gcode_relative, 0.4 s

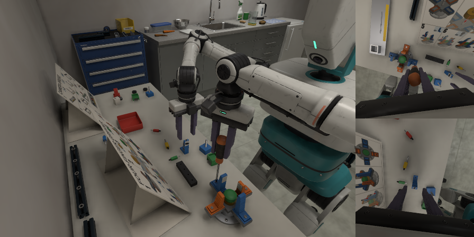R 384 -275 112, 1 0 -100, -100 3 -1, 52. L 403 -50 210, 1 0 -100, 40 -91 0, 30. Base. Camera 726 263 636, -40 -71 -57, -86 50 -2

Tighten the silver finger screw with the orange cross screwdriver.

T2 G91 G1 X0.6 Y-1.7 Z-0.1 A-0.2 B0.4 C-51.0 S0.0
